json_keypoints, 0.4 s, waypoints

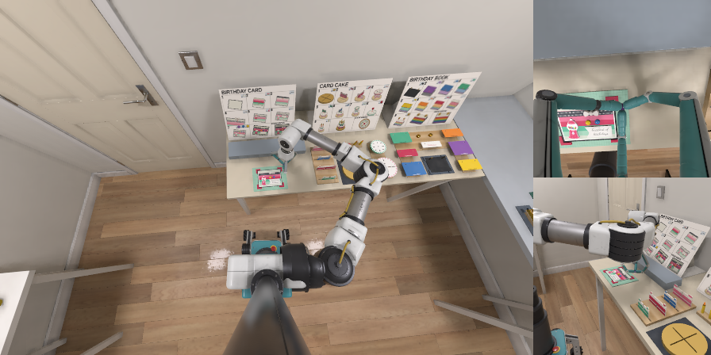R 552 -111 29, 1 0 -100, -50 -87 0, 5, tips 0 -7 166, 8 4 167, -10 5 167. Base. Camera 112 -8 985, 36 0 -93, -2 -100 0
{"arm": {"points": [550.6, -110.4, 148.6, 558.3, -99.8, 28.6, 545.7, -121.9, 28.5], "thumb": [0.0, -7.3, 166.0], "index": [7.9, 4.3, 167.3], "middle": [-9.6, 5.3, 167.5]}, "base": [0.0, 0.0, 0.000]}

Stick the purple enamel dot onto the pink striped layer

{"arm": {"points": [491.6, -76.2, 114.5, 496.8, -67.5, -5.4, 486.9, -84.9, -5.5], "thumb": [0.0, 1.6, 160.9], "index": [-7.1, -1.7, 158.3], "middle": [5.4, -1.7, 157.5]}, "base": [0.0, 0.1, 0.000]}
